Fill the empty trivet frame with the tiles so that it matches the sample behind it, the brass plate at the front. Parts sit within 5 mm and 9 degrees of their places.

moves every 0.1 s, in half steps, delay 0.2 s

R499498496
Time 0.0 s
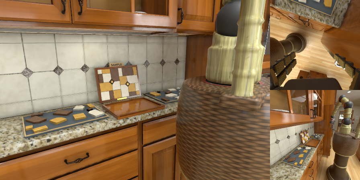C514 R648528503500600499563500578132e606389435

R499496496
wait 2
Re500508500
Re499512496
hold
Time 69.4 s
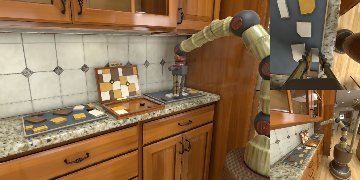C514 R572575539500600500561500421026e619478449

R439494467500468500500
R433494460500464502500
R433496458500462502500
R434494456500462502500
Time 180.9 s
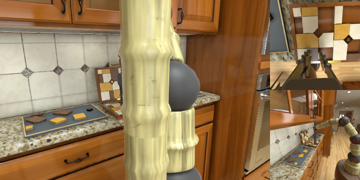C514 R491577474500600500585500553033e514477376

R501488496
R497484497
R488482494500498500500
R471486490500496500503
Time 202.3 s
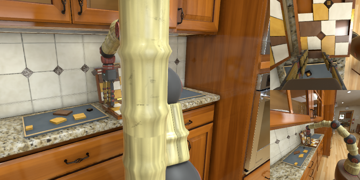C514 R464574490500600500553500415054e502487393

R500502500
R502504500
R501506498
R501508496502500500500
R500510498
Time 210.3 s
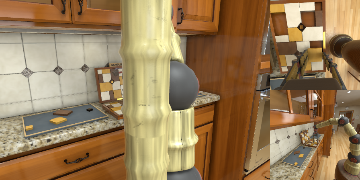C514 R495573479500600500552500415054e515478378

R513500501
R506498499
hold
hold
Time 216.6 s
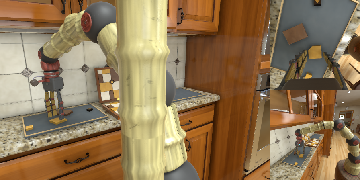C514 R407576447500600501584500446064e482484375

hold
hold
R502502500
R502506501
R502512501
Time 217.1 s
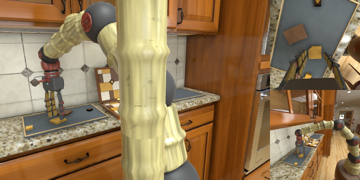C514 R407576447500600501584500446064e482484375

R500514502500502500500
R502510500
R502506500
hold
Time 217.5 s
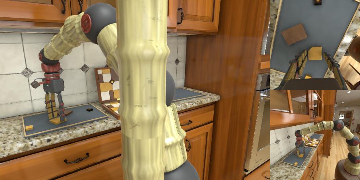C514 R407579447500600500584500446064e482485376

hold
R502496500500500500487
hold
hold
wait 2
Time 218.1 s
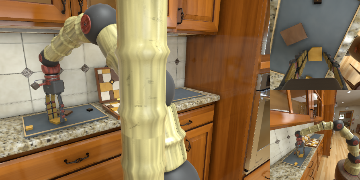C514 R407580447500600500584500446064e481485376

hold
hold
hold
R502496500500500502495
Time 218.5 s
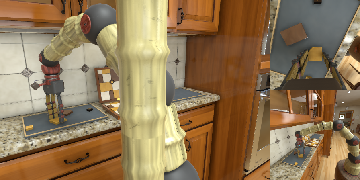C514 R407580447500600500584500446054e481485376

R502486500
R504474499
R512462499500498500500
R522460499500494500500
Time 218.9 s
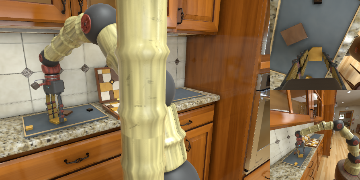C514 R407579447500600501584501446054e482485376

R541466499500490500500
R559476499500486500500
R583484503500480498500
R600488508500476498500
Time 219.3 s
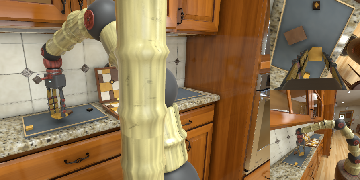C514 R411573447499600501586501449054e485482373

R610490515500472498500
R612492521500472500500
R610494530500472498500
R607496537500472498500
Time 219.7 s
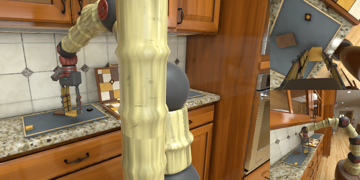C514 R430571448499600500593501463054e496477369

R605498543500472498500
R603496548501472498500
R600496553501472498500
R598496557501470498500
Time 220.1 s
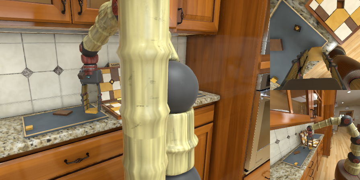C514 R451570455499600499598501483054e504475368

R596498562501470498500
R595498564501472498500
R593496565502472500500
R591496565502472500500
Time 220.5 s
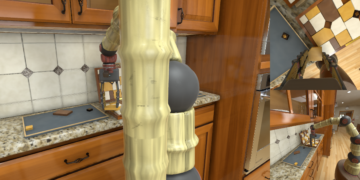C514 R471570467499600499600501503054e509476372

R591496563501472498500
R591498563501472498500
R593498563501472498500
R592500561502472500500
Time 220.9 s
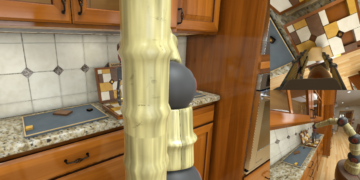C514 R490570480499600499597501523054e513479381

R588500553502474500500
R580504545501476498500
R565504534501480498500
R551506525501486498500
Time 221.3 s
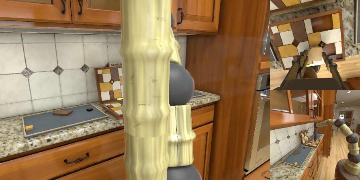C514 R509571493499600499591502542054e519483391

R534504515502490500500
R520504506502494500500
R508500500
hold
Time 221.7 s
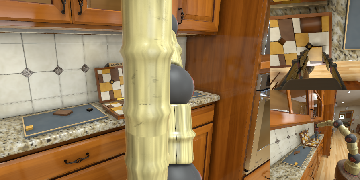C514 R520573499499600499586501552054e522486396

hold
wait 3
R497494497
hold
hold
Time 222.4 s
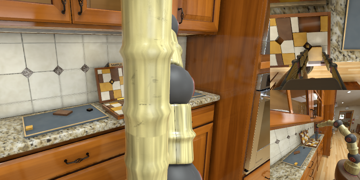C514 R521574500500600500585500553054e523486396

hold
R499500496
R499502494
R499506494
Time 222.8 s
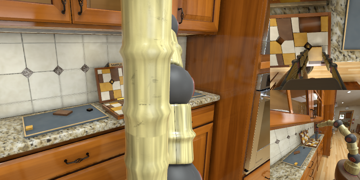C514 R521574500500600500585500553054e523486396

R499506496
R500508498
R501510498
R501506496
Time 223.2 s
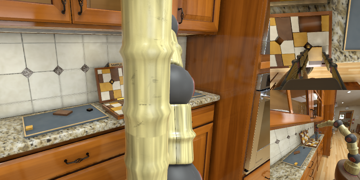C514 R520576499500600500585500553054e523486396

R501502496
hold
hold
R500496498500500500510
R500496498500500500507
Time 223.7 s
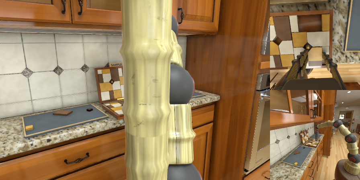C514 R520577499500600500585500553054e523486396

hold
hold
hold
hold
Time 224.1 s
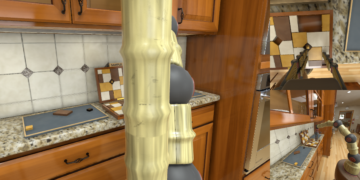C514 R520577499500600500585500553060e523486397

R501494496
R501488496
R497484495
R489484490500498500500
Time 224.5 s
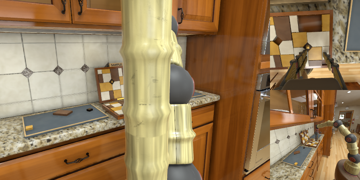C514 R520577499500600500585501553061e523486396

R477488479500496500496
R460490468500492500500
R441492456500490500493
R424494446500488500500
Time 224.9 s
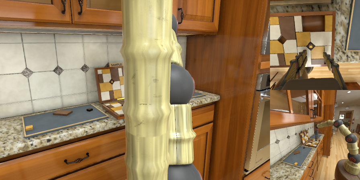C514 R517575497500600500584500554061e522485395

R412498440500486500492
R405496438500486500500
R402496441500486502496
R399496443500484502500
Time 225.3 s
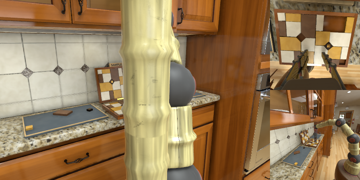C514 R501575487500600500579500562051e517481386

R396498448499484502496
R393496455498484500500
R391496464499486502497
R387496473500484502500
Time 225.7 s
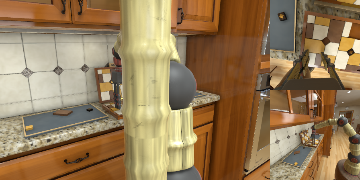C514 R480575476500600500572500570043e511478379

R386496487500484502496
R388496503500484502500
R396498522499486502496
R411498539499488502500
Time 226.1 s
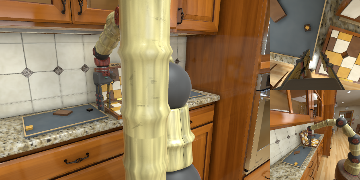C514 R457574472500600500564499577036e503480379

R431498547500490502500
R451500544500490502500
R469502534500492502500
R483504523
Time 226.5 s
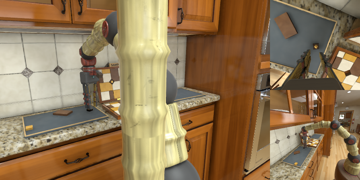C514 R440575480500600499557500582034e493487389

R493502512
hold
hold
hold
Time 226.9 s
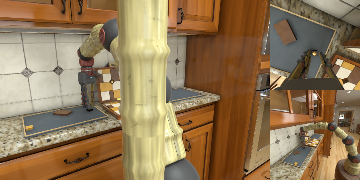C514 R437576485500600499555501584034e489491395

hold
R497502497502498500500
R497506495
R497512495
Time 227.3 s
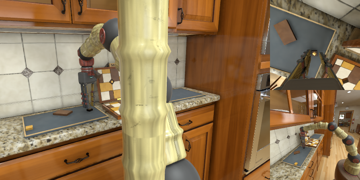C514 R437576485500600499555501584034e489491395

R499512496
R501510496
R501506496
hold
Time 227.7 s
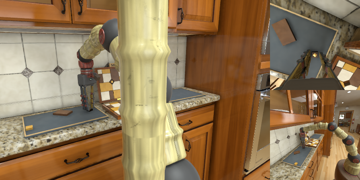C514 R436579484500600500554500584034e489491395

hold
R500496498500500500487
hold
hold
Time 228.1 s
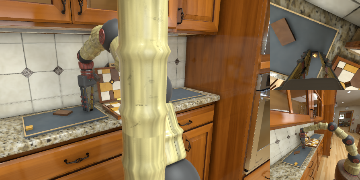C514 R436580484500600500554500584034e489491394

hold
hold
hold
R501494498
